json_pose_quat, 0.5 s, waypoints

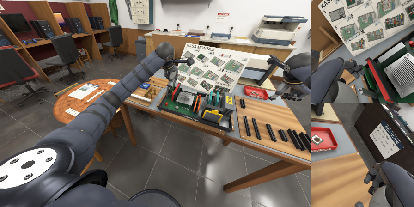R 747 -342 921, 0 1 -100, 56 -83 -1, 25, tips 17 19 106, 16 75 108, 6 44 74, -10 40 66, -21 39 60. L 635 179 937, -1 0 -100, -100 -2 1, 75, tips 15 -2 124, 24 -91 125, 7 -92 125, -10 -40 66, -21 -39 59. Base. Camera 125 36 1262, 66 32 -68, 44 -90 0
{"right": {"position": [0.747, -0.342, 0.921], "rotation": [0.003, -0.956, -0.295, 0.000], "gripper": 0.025, "thumb": [0.017, 0.019, 0.106], "index": [0.016, 0.075, 0.108], "middle": [0.006, 0.044, 0.074], "ring": [-0.010, 0.040, 0.066], "little": [-0.021, 0.039, 0.060]}, "left": {"position": [0.635, 0.179, 0.937], "rotation": [0.004, 0.715, -0.699, -0.001], "gripper": 0.075, "thumb": [0.015, -0.002, 0.124], "index": [0.024, -0.091, 0.125], "middle": [0.007, -0.092, 0.125], "ring": [-0.010, -0.040, 0.066], "little": [-0.021, -0.039, 0.059]}, "base": [0.000, 0.000, 0.000]}

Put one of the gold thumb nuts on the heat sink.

{"right": {"position": [0.747, -0.343, 0.921], "rotation": [0.003, -0.955, -0.295, -0.001], "ring": [-0.010, 0.041, 0.065]}, "left": {"position": [0.609, 0.281, 0.905], "rotation": [0.003, 0.712, -0.702, 0.000]}}
